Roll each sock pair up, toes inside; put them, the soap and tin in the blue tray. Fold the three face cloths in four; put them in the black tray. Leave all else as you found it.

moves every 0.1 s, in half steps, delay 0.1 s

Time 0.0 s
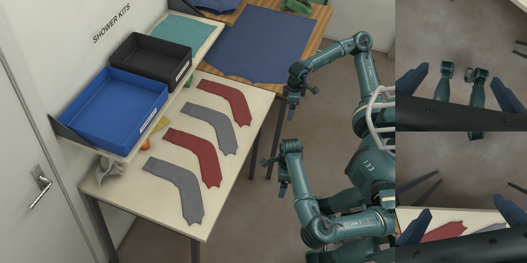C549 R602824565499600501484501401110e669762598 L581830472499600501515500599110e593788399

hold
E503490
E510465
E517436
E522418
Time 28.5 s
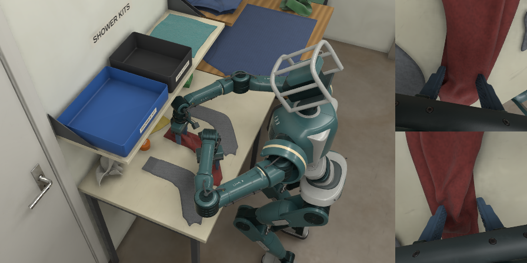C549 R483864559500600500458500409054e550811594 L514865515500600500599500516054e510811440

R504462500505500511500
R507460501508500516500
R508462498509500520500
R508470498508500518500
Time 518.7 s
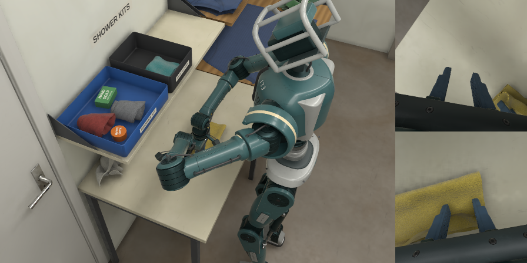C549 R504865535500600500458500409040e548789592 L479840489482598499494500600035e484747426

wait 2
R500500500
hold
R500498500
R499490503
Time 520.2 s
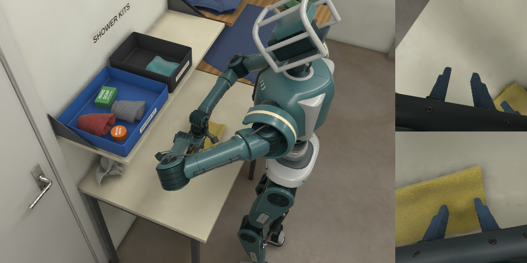C549 R503862536500600500458500409046e547787593 L479840489482598499494500600035e484747426

R505478540
R507482543
R510490546
R512498545
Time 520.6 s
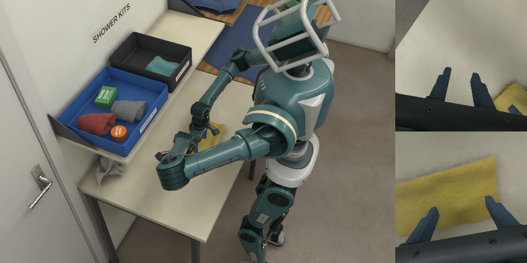C549 R504858543500600500458500409082e549784600 L479840489482598499494500600035e484747426

R511502537
R507502525
R504502514
hold
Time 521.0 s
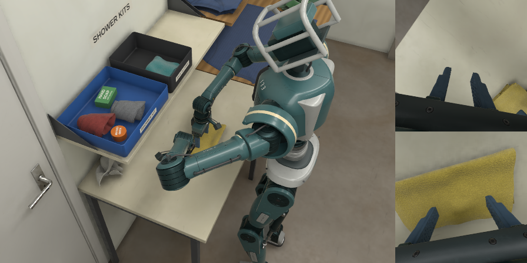C549 R506858552500600500458500409084e553783606 L479840489482598499494500600035e484747426

hold
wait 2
R503508501
R505516502e510512498
R509524505
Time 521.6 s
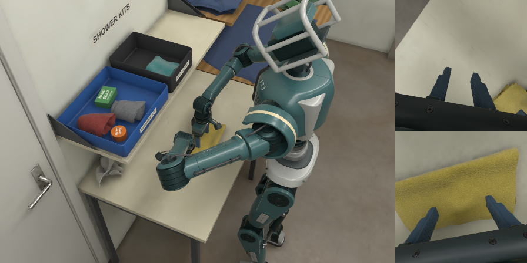C549 R507859552500600500458500409084e553783606 L479840489482598499494500600035e484747426

R511528506
R510526507
R508520503
R504510503498500501500
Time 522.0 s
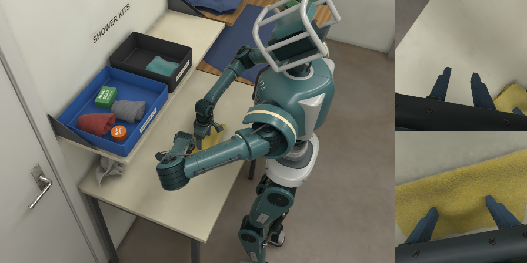C549 R508864553500600500458501409084e556786606 L479840489482598499494500600035e484747426

hold
R500500500
hold
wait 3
R500504500
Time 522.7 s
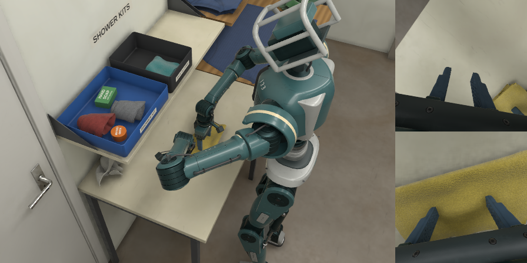C549 R509865553500600500458500409084e557786606 L479840489482598499494500600035e484747426

R500506500
R500508500
R500508500
R500508500
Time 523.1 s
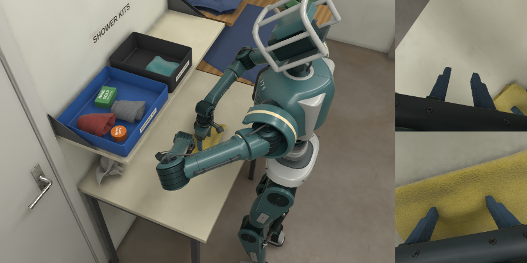C549 R509866553500600500458500409084e557787606 L479840489482598499494500600035e484747426

hold
hold
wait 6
R500506500500500500496
hold
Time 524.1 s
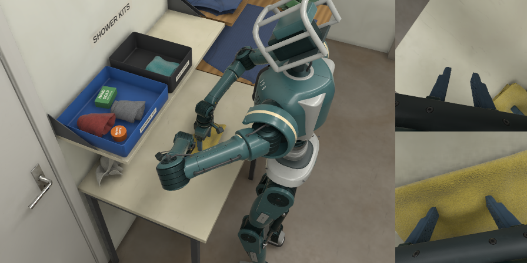C549 R509866553500600500458500409084e556787606 L479840489482598499494500600035e484747426

R500506500500500500496
hold
R503506501497500499496
hold
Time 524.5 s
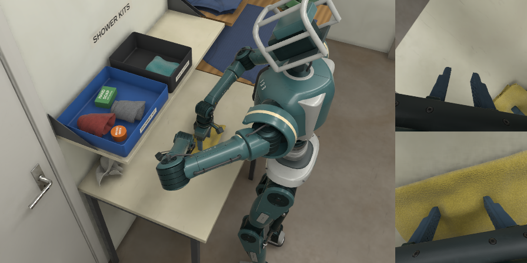C549 R509866553500600501458501409077e556787605 L479840489482598499494500600035e484747426

R503508501500500500496
hold
R502506499500500500496
hold
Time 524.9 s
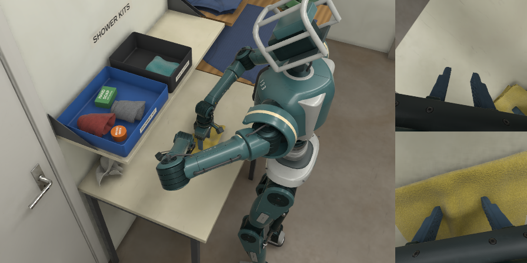C549 R509867553500600500458500409069e556787606 L479840489482598499494500600035e484747426

R500506500497500499496
hold
R501508502500500500496
hold
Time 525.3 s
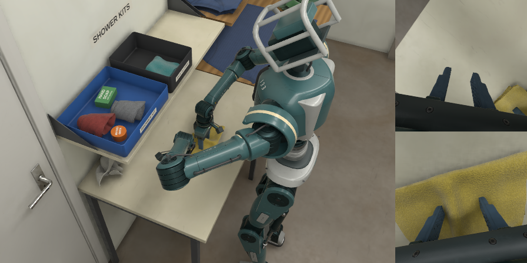C549 R509866553500600500458500409058e556787606 L479840489482598499494500600035e484747426

R503506501500500500496
hold
R503506501500500500496
hold
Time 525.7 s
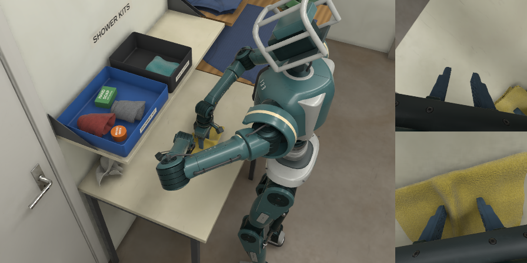C549 R509867553500600500458500409051e556787606 L479840489482598499494500600035e484747426

R503508501500500500496
hold
R503506501499500498496
hold
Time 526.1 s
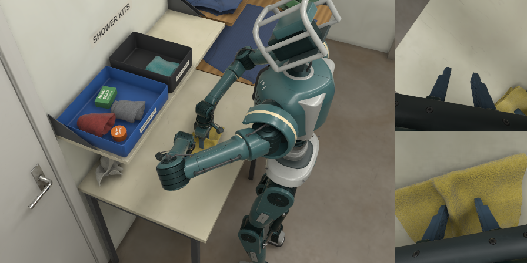C549 R509867553500600500458500409044e556787606 L479840489482598499494500600035e484747426

R500506500500502500496
hold
R503508501500500500496
hold
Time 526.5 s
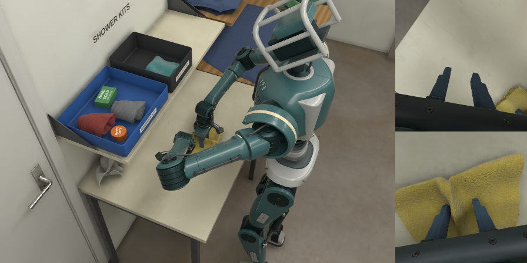C549 R509867553500600500458500409036e556787606 L479840489482598499494500600035e484747426

R503506501499500498496
hold
R501508502500500500496
hold
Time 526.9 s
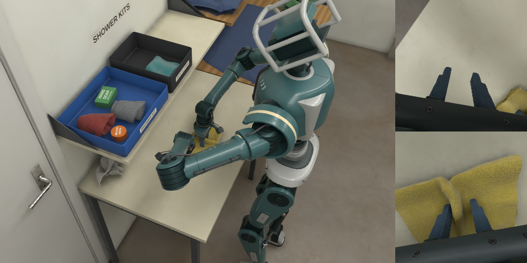C549 R509867553500600500458500409030e556787606 L479840489482598499494500600035e484747426

R503506501500500500496
hold
R503506501499500498496
hold
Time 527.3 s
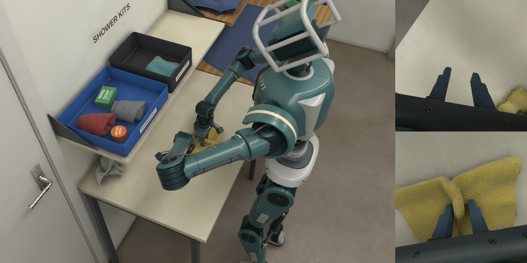C549 R509867553500600500458500409023e556787606 L479840489482598499494500600035e484747426

R500508500500500500496
hold
R502506499500500500496
hold
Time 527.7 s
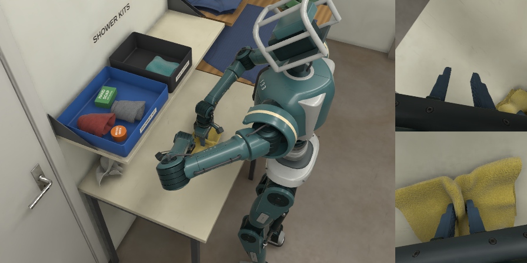C549 R509867553500600500458500409018e556787606 L479840489482598499494500600035e484747426

R503506501499500498496
hold
R500508500500500500496
hold
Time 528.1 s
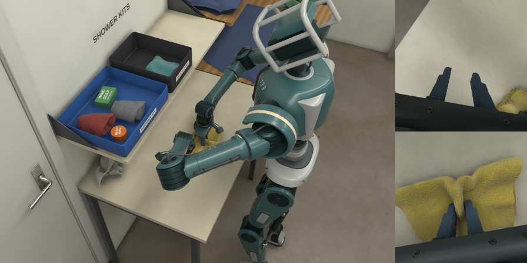C549 R509866553500600500458500409016e556787606 L479840489482598499494500600035e484747426

R503508501500500500496
R503506501
R503506501499500498496
hold
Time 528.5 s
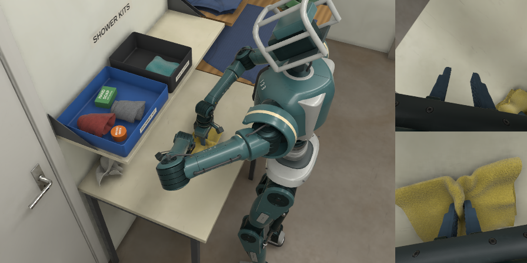C549 R509866553500600500458500409012e556787606 L479840489482598499494500600035e484747426

R501508502500500500500
hold
R503506501500500500497
hold
R501508502500500500497
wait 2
R500494500
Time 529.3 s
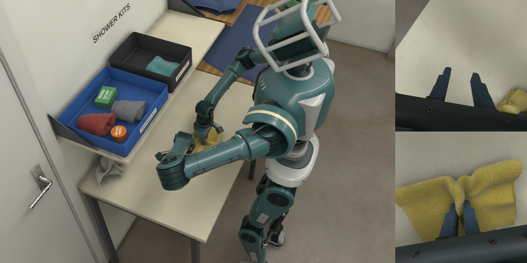C549 R509866553500600500458500409011e556787606 L479840489482598499494500600035e484747426

R502484499
R502470499502500499497
R503456501
R504448498
